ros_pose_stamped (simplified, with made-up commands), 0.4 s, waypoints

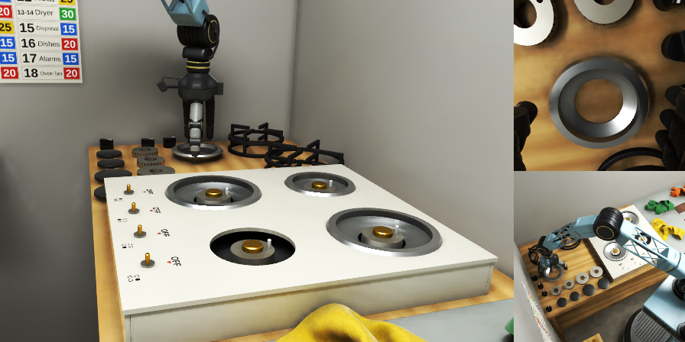R 789 358 49, 0 2 -100, 58 82 2, 148, tips 0 -87 176, 30 85 178, 0 85 178, -30 85 178. Camera 110 -737 365, 60 74 -30, 78 -62 4
pose: {position: {x: 0.7894, y: 0.3578, z: 0.0488}, orientation: {x: -0.302, y: -0.953, z: -0.008, w: 0.001}}
gripper: {position: 0.1483}
thumb: {thumb_x: 0.0000, thumb_y: -0.0869, thumb_z: 0.1761}
index: {index_x: 0.0303, index_y: 0.0852, index_z: 0.1783}
middle: {middle_x: 0.0000, middle_y: 0.0848, middle_z: 0.1781}
ring: {ring_x: -0.0303, ring_y: 0.0850, ring_z: 0.1783}

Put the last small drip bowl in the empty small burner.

pose: {position: {x: 0.7903, y: 0.3561, z: 0.0258}, orientation: {x: -0.302, y: -0.953, z: -0.007, w: -0.003}}
gripper: {position: 0.1325}
thumb: {thumb_x: 0.0000, thumb_y: -0.0774, thumb_z: 0.1761}
index: {index_x: 0.0303, index_y: 0.0769, index_z: 0.1783}
middle: {middle_x: 0.0000, middle_y: 0.0762, middle_z: 0.1782}
ring: {ring_x: -0.0303, ring_y: 0.0768, ring_z: 0.1783}
